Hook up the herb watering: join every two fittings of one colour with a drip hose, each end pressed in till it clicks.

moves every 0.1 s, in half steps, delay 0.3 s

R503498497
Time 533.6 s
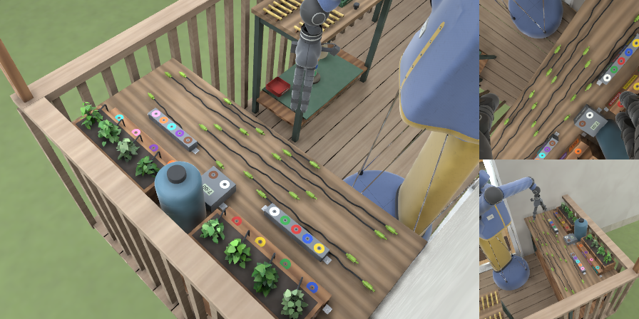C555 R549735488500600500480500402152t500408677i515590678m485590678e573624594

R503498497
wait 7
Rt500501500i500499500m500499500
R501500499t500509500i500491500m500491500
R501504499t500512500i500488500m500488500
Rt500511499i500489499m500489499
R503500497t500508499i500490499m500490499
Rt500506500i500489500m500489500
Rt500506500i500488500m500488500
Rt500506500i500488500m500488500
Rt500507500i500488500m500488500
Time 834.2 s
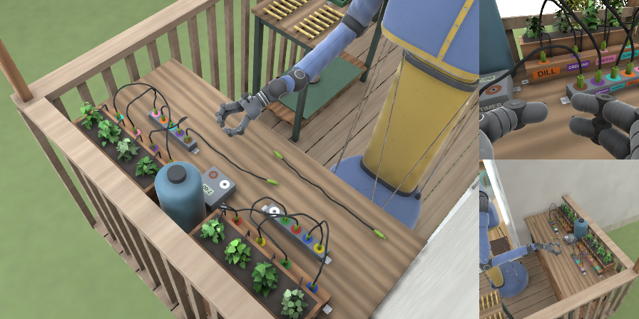C555 R487821511422543455459518589025t500476659i515523660m485523660e626793637

R576486418502514445500e493536381
R576486415506518446500e482532370
R578486411512522449500
R581486408516524451500
R579488409520524452500e398502390
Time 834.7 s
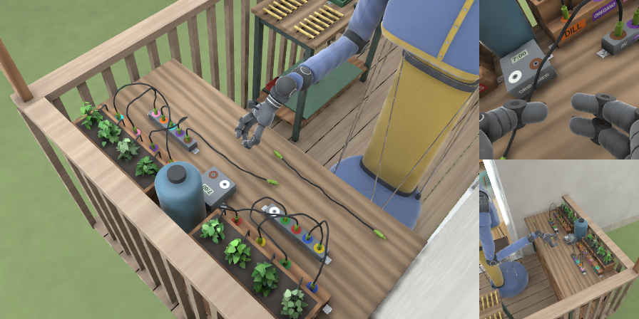C555 R507819491446575462482534592025t500476659i515523660m485523660e623800614

R576498412526524455500
R569510419530524459500
R546536441529518469500
R523556464522512479500
R509552483513506487500
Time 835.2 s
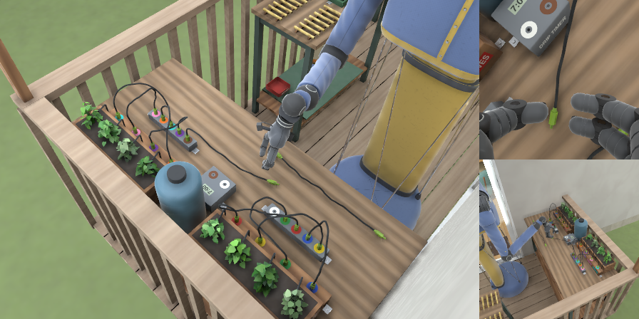C555 R527819470475596488515516598025t500476659i515523660m485523660e595799589

R501532496
R500514500
R501502499
hold
hold
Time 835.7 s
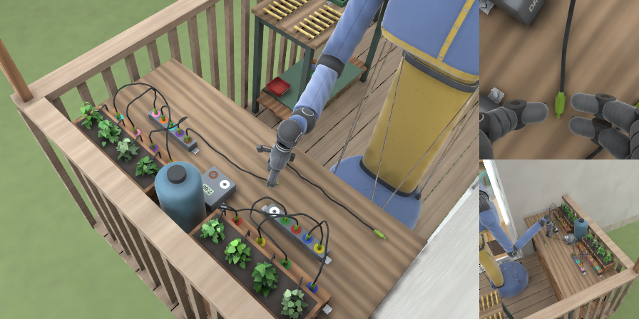C555 R530831465484599500521503598025t500476659i515523660m485523660e593799580

R500510500500504497500
R499522501503506494500
R499532504503508492500
R497534503503508492500
R500528503501506496500
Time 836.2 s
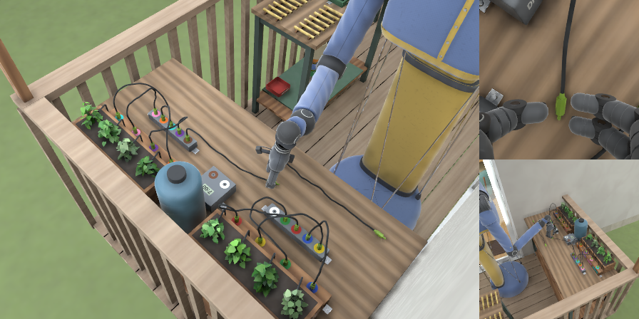C555 R530834465487599501523502597025t500476659i515523660m485523660e595799578

R500520503
R500516503
R500514500
R500510500
R501506501
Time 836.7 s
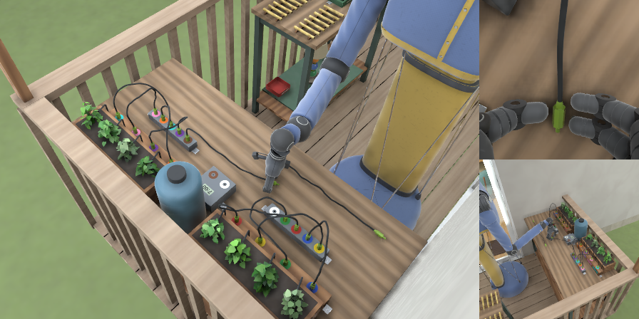C555 R529841466491600503528500596025t500476659i515523660m485523660e597800576

hold
Rm500500501
hold
hold
Rt500505500i500495500m500496501
hold
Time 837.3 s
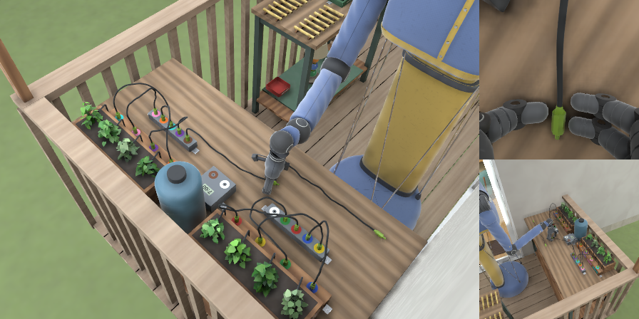C555 R529844466491600503528500596024t500476659i515523660m485522659e598800576

Ri500495500m500496501
Rt500503500i500495500m500496501
Rt500503500i500495500m500496500
Ri500495500m500496500
Rt500498499i500495500m500501500
Ri500495500
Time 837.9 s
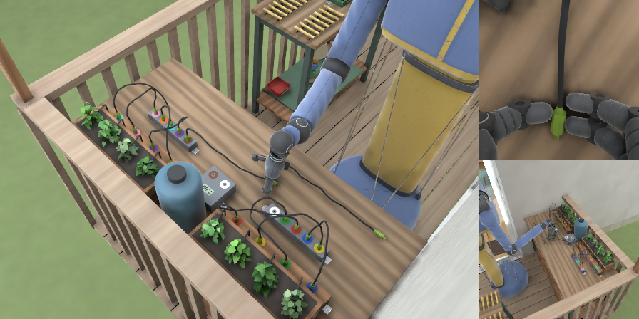C555 R529844466491600503527500596012t500481659i515515660m485517660e598800576

Ri500495500
Ri500495500m500501501
Rt500501500i500495500
Ri500495500
Rt500505499i500497498m500498500
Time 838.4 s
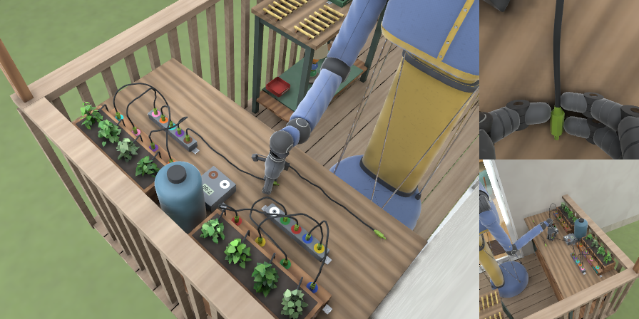C555 R529844466491600503528500596012t500479658i515510660m485517659e598800576

Rt500515493i500490493m500490496
Rt500523486i500483488m500484491
Rt500524484i500481487m500482490
R501492499t500523485
R503484500t500522486
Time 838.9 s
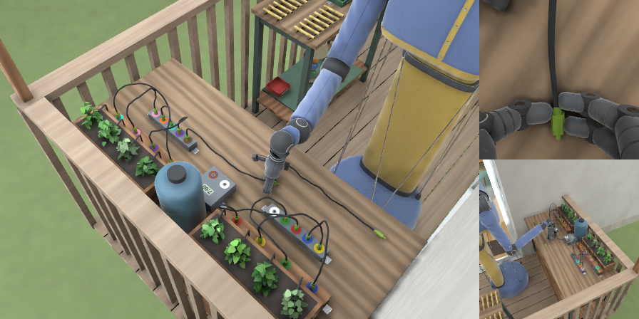C555 R529844466491600503528500596007t500482658i515507660m485515659e598800576

R500470503496498504500m500482491
R496454507487496510500
R491444511476494521500
R491442514466490531500
R490442518461484538500
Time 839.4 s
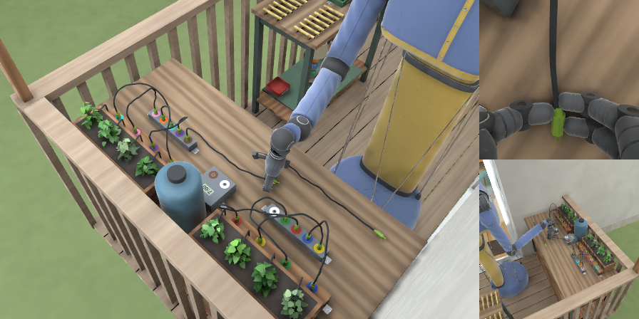C555 R528839467487599499526505596006t500483658i515507659m485515659e599800579

R486442522464478540500
R477440528471474542500e591504579
R470442535480468545500e577498576
R461446543485466548500e552490588
R455452549488468551500e521480608
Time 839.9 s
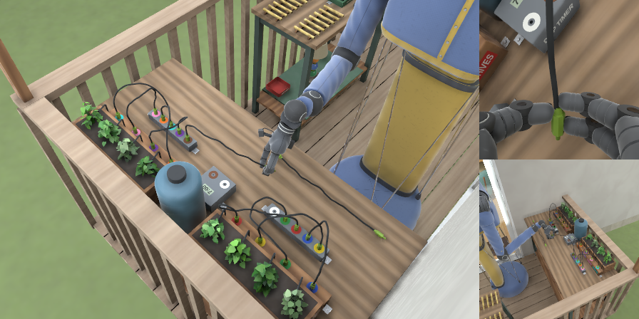C555 R523823471461585466503539592006t500483658i515507659m485515659e616802600

R454458547492472552500
R453464543494474554500
R451474530496478557500
R450486515501482558500
R446498496502488559500
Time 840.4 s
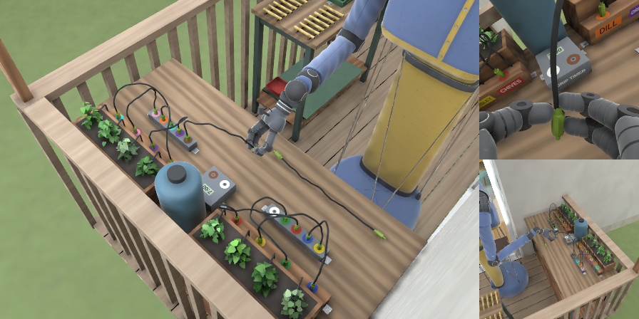C555 R511812482442562447464539585006t500483658i515507659m485515659e620798621

R442510478502492559500
R434524461501496555500
R419532445498502547500e464520426
R416536439498506533500e455520410
R423532441e452516413
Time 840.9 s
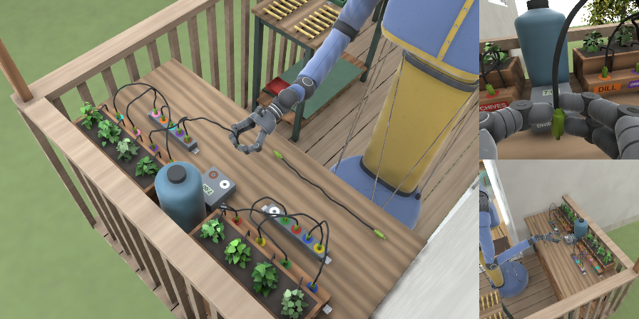C555 R493811480425524438438510578006t500483658i515507659m485515659e614795629

R443522453500504503500e460510433
R461512468
R480506483
R494500494
hold
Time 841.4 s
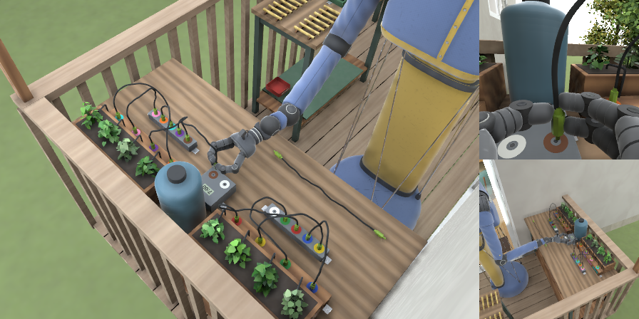C555 R476819467421513440440502580006t500483658i515507659m485515659e605798613

hold
hold
R503500500
R504506501499500499500
R507508502
R507506502497500497500
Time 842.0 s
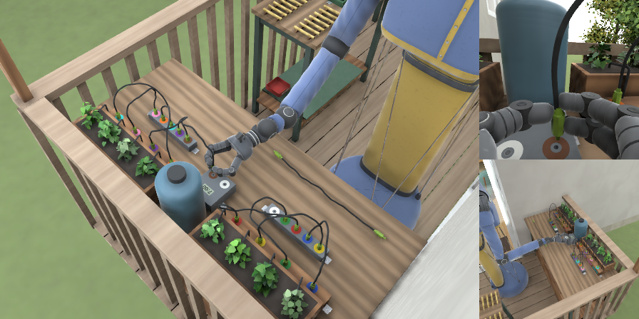C555 R474819466421513441440502580006t500483658i515507659m485515659e603799610

R503506500
R500504497
R497504494
R499504496
R500504500
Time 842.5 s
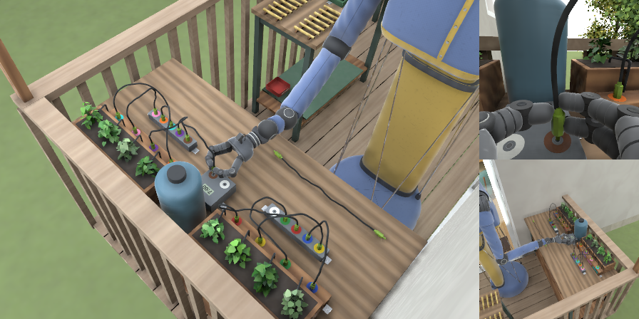C555 R475822466421514440440505580006t500483658i515507659m485515659e604799609

R503504500
hold
R503502500
hold
hold
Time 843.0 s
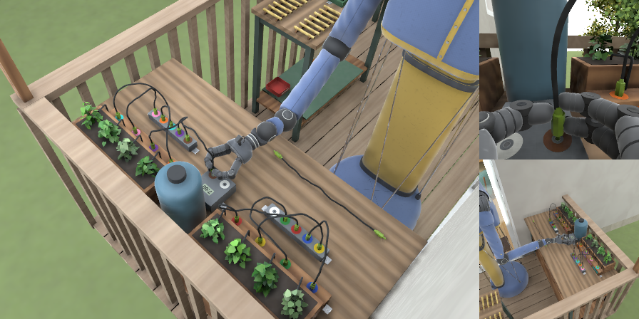C555 R474824466421514440440505580006t500483658i515507659m485515659e603799608

R503506500
R503514500
R503516500
R504520501
R504526501
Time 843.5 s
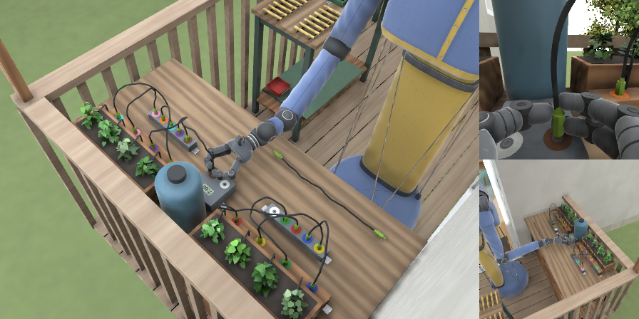C555 R474825466421514440440505580006t500483658i515507659m485515659e604799608

R501526501
R503522500
hold
R504512501
R504500501
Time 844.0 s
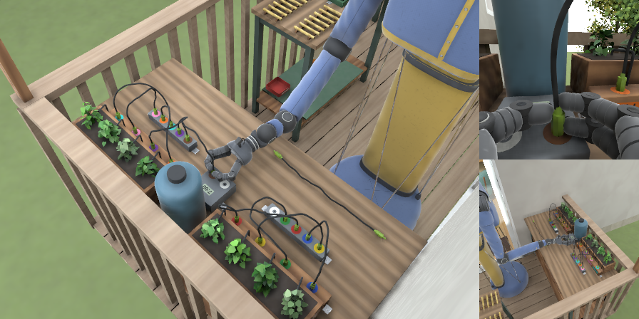C555 R474827465421513440440505580006t500483657i515507659m485515658e604799607

R504496501
R504492501e493498507
Re491496506
hold
hold
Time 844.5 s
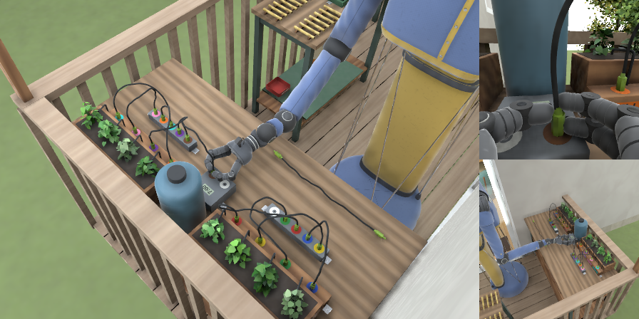C555 R474827465421515441441505580006t500483658i515507659m485515659e603799608

hold
hold
Rt500516491i500489493m500488494
Rt500503497i500504498m500499498
Rt500494501i500514500m500507501
Rt500493501i500515500m500507501
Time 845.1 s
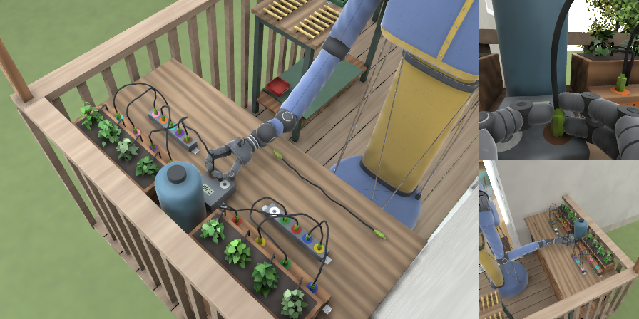C555 R474826466421514440440505580006t500483658i515507659m485515659e603799608

Rt500493501i500513501m500507501
Rt500497501i500505501m500503501
hold
R503496500t500501500
R510492504m500499500
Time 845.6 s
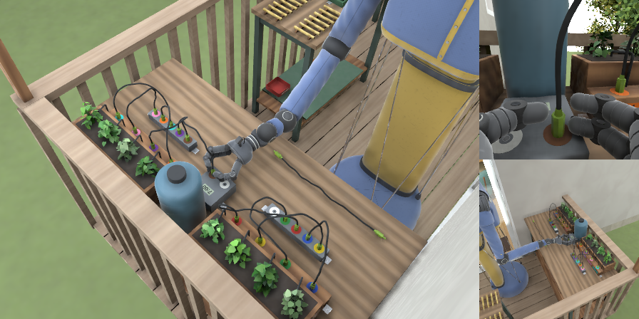C555 R474826466421514440440505580026t500475659i515523660m485523660e603799608

R521488513
R543482530503506500500
R564478543508512500500
R577478551524512496500
R578476552540508492500e543496539
R569478548550500491500
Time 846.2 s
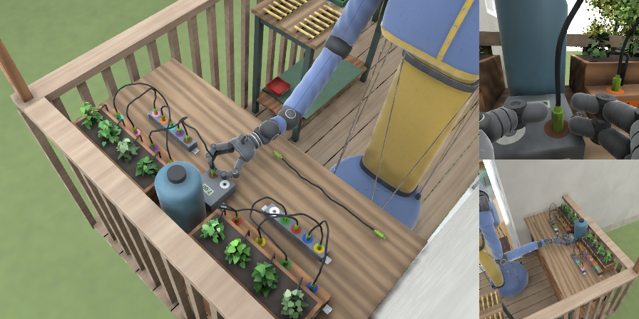C555 R480824470419515443443503582024t500476659i515523660m485522660e612799613

R559482540552494491500
R552482536554488492500
R549482533552484494500
R549482533552480494500e467486532
R550482532551476492500
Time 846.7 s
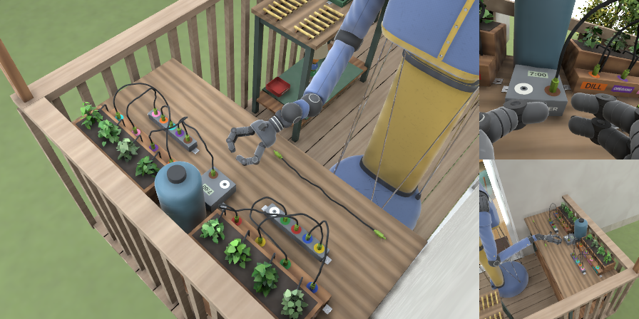C555 R498820483421540454443475578024t500476659i515523660m485522660e617797623

R548482532548474489500
R549484530547470488500
R551486526545468489500
R551488521544466488500
R551490515543464486500
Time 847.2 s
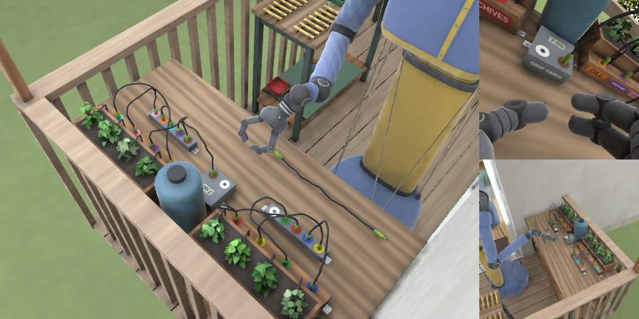C555 R510817493433564463427450546024t500476659i515523660m485522660e608793631

R552490508540462486500
R554494501538460485500
R557498495536458482500
R557504490533458482500
R554510487531460481500
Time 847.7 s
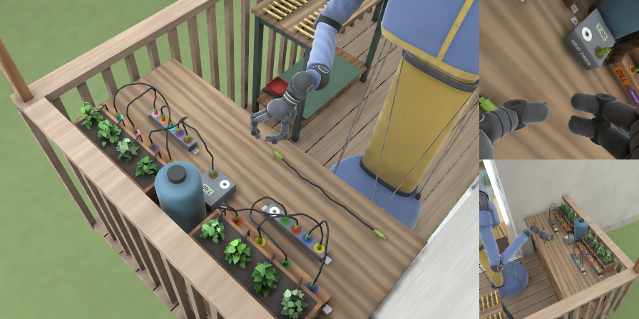C555 R523816498452583471414450500024t500476659i515523660m485522660e601792632

R544518488531460481500
R537530489530462476500
R527546490526468478500
R521558493522476479500
R513548496513486487500
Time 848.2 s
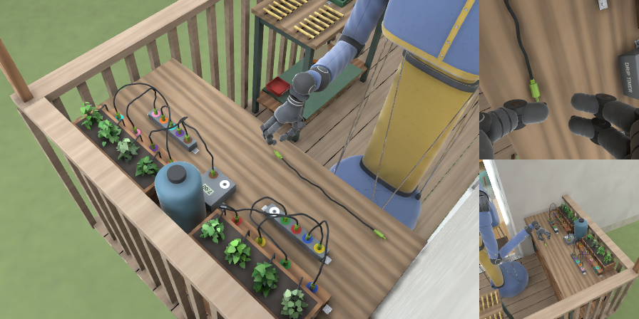C555 R536819496473595482415468458024t500476659i515523660m485522660e619800611

R507530499506494494500
R504514501
R503502500
hold
hold
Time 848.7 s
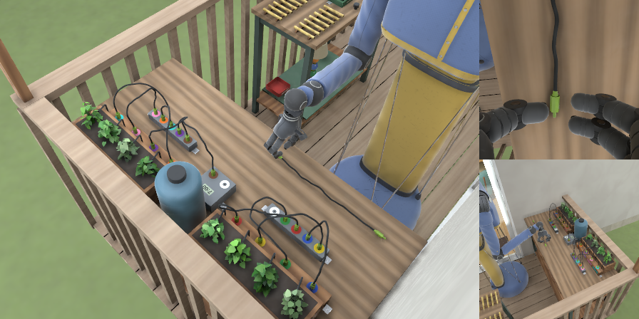C555 R541831495490599494422488438024t500476659i515523660m485522660e624803598

R500510500503500497500
R499524501507498493500
R499532501510498490500
R497534500513498490500
R499528499
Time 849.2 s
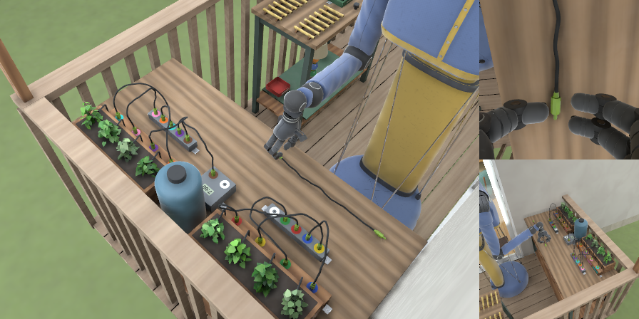C555 R541833495491599495422490438024t500476659i515523660m485522660e624803598

R501520501503500497500
R504516501
R504514501
R503510500
R500506500
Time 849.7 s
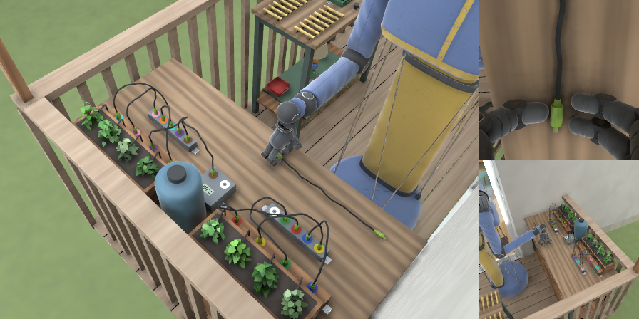C555 R540842496498600502423500437024t500476659i515523660m485522660e622803593

hold
hold
Rt500503500i500497501m500496500
Rt500504500i500496501m500495500
Rm500495500
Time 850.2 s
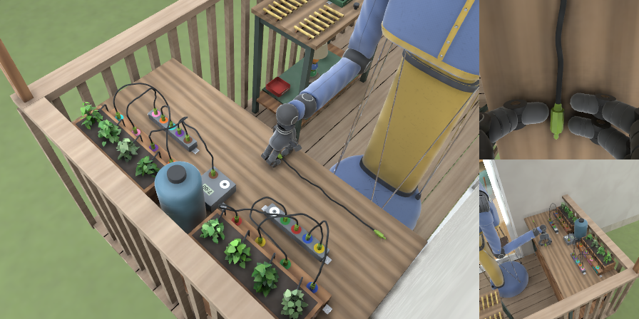C555 R540844496498600502422500437023t500476658i515522659m485522660e623803593

R504502501t500503501i500496501m500495500
Rt500503501i500496501m500495500
Ri500496501m500495500
Rt500498500i500496501m500501500
Ri500496501
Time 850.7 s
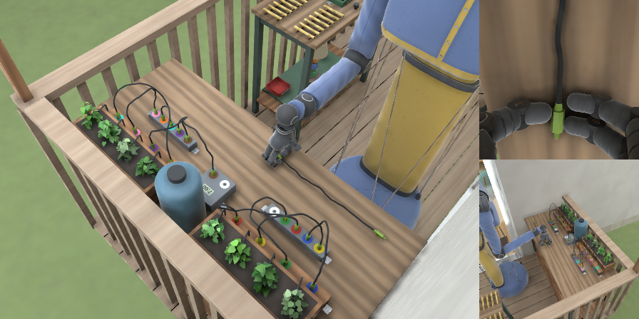C555 R540844495498600502422500437013t500481658i515517659m485516660e623803593

Ri500496501
Ri500496501
Ri500496501
Ri500496501
Ri500496501
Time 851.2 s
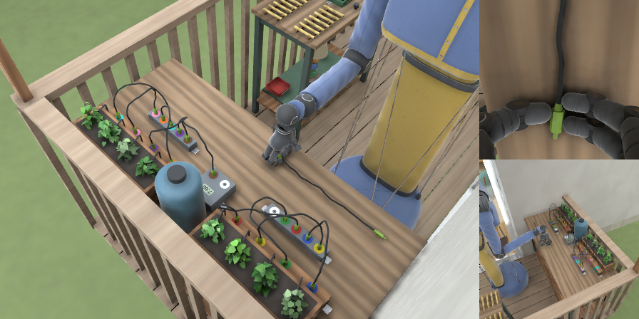C555 R540844495498600502422500437012t500479658i515512659m485516660e623803593

Ri500496501
Rt500506499i500498499m500496499
Rt500515494i500491495m500489495
Rt500522487i500485490m500483490
Rt500523485i500482489m500481489
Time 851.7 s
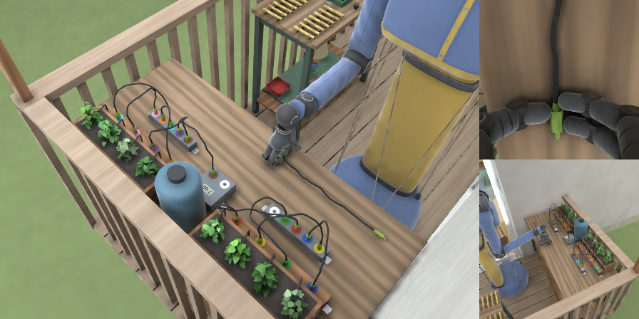C555 R540844495498600502422499437010t500479658i515508660m485516660e623803593

Rt500522486
R503490500
R503478500
R503452500500502503500t500522486i500481489m500481490
R501430501496510504500
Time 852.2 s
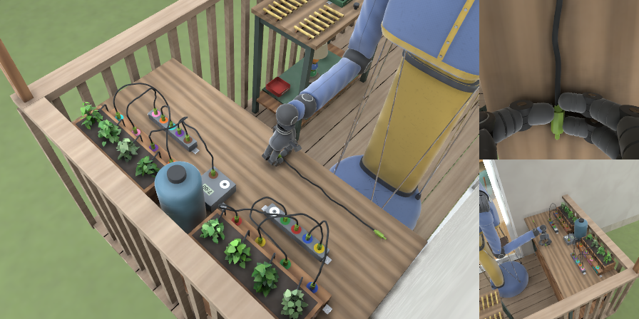C555 R540844495498600502422500437006t500483657i515509659m485515659e623803593

R497414506491526508500
R491408511487542513500
R483424522484548515500
R476448529481550515500
R467466535480552517500
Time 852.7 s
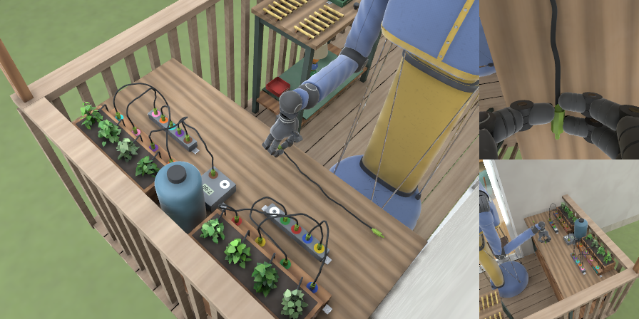C555 R539826497492600497413491452006t500484657i515509660m485515660e618802598

R463474539479550518500
R461482540477548519500
R460484542476546521500
R458486543473546521500
R458486543473546521500
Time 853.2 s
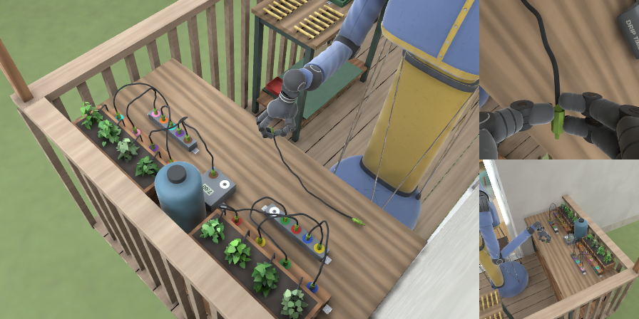C555 R529817506472595487404472500006t500484657i515509660m485515660e614799616

R460488542470546521500
R458488540469544519500
R464488535466542519500
R467486529466542519500
R470490521464540518500
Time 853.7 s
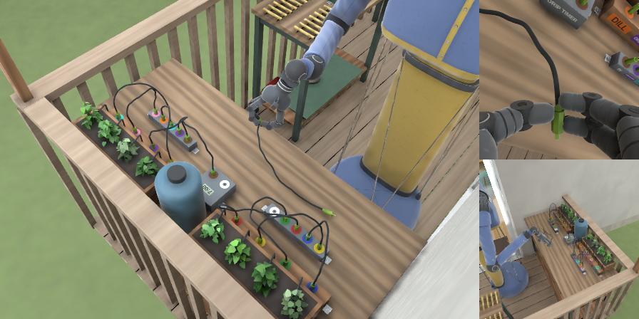C555 R516815517449584480420463548006t500484657i515509660m485515660e604788642

R477492508462538518500
R487492490460536522500
R493492470461532526500
R501498441461526532500e569542433
R511500414463520539500e562544420
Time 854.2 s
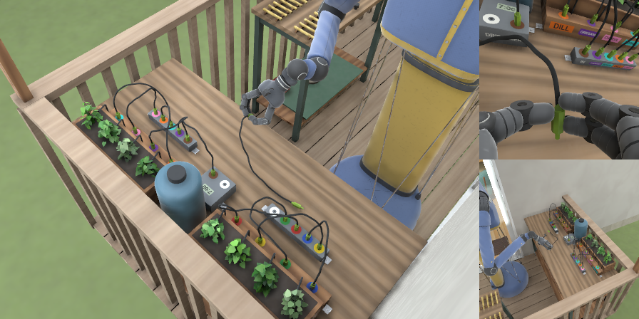C555 R507812521429566476450476583006t500484657i515509660m485515660e605786647

R517500394465514545500e551540412
R522500382467508546500e535534410
R522500376467500546500e515528413
R517502377471494542500e500524414
R500504377478490529500e476518418
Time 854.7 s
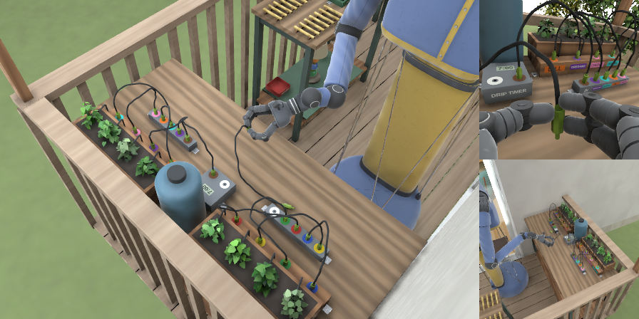C555 R508812499408529473470493595006t500484657i515509660m485515660e620797626

R478508385487484515500e453510429
R443514402496480507500e429500452
R419520422500478500500e413492473
R413522439500478497500e408488486
R423518452501480499500e417486495
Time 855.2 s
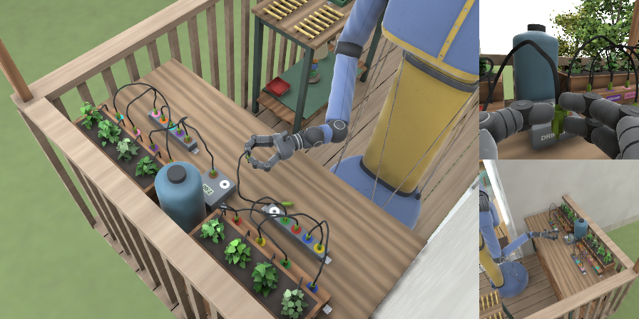C555 R504814468407501463463501593006t500484657i515509660m485515660e612801605

R445510467501484499500
R469504480501488499500
R489502491
Rt500521487
R501496499t500518489i500483491m500483491
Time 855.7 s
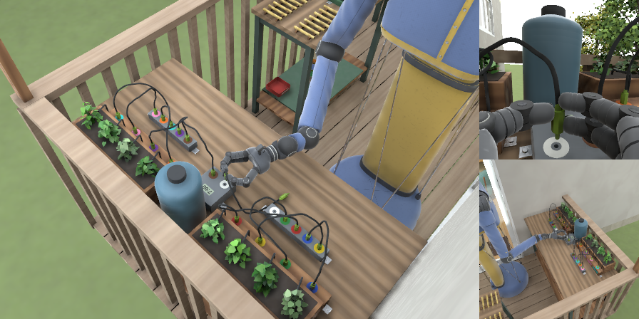C555 R486819456414501450450502586006t500484657i515509660m485515660e595798603

Rt500516491i500485492m500485492
hold
hold
hold
hold
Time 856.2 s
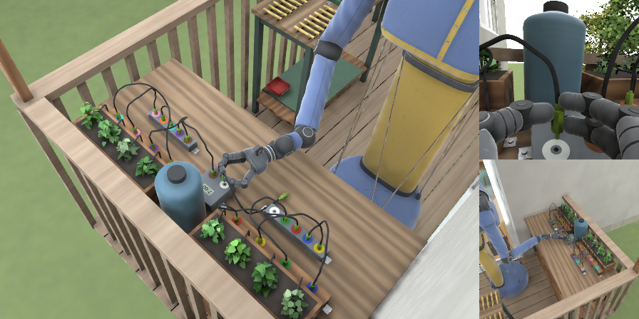C555 R486819456414502449449501586006t500483658i515508660m485515660e594798603

R507502502497500500500
R508508503496500501500
R508510503496500501500
R508510503496500501500
R504508501
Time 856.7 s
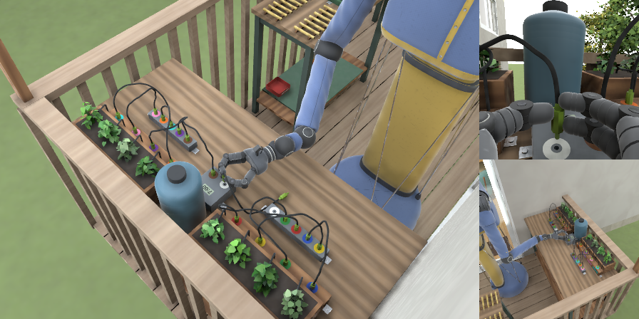C555 R486820456414501449449502586006t500483658i515508660m485515660e594798603

R499506499499500501500
R496504496
R497504497
R500502500
R503504500
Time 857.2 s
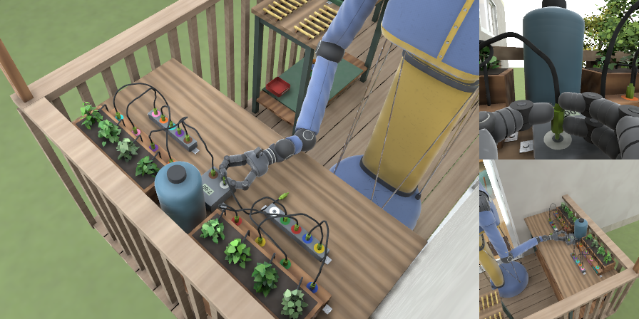C555 R486823456414499449449504586006t500483658i515508660m485515660e596798602

Rt500519489i500483490m500483491
Rt500521487i500481489m500481490
Rt500523485i500480487m500480488
hold
R503502500m500479488
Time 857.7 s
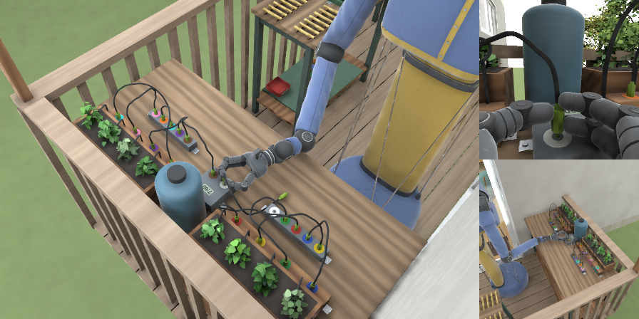C555 R486824456414499449449504586006t500483658i515508660m485515660e596798601

R503508500503500497500
R503514500503500494500
R503520500
R504522499501500499500e497500494
R506526500504500501500
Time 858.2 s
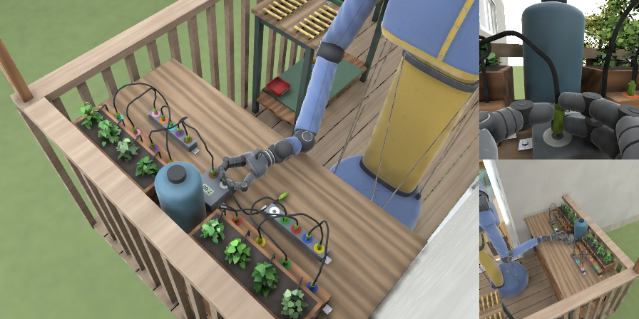C555 R486825456414501449449504586006t500483658i515508660m485514660e596798601

R506530500506500503500
R504526499507500504500
R504524501506500503500
R504512501
R503502500
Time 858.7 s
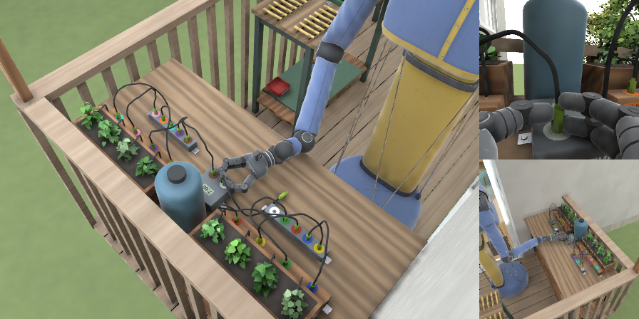C555 R486826456414502449449501586006t500483658i515508660m485514660e595798600

R503498500500500500500
R503494500
hold
hold
Rt500521487i500482489m500482489
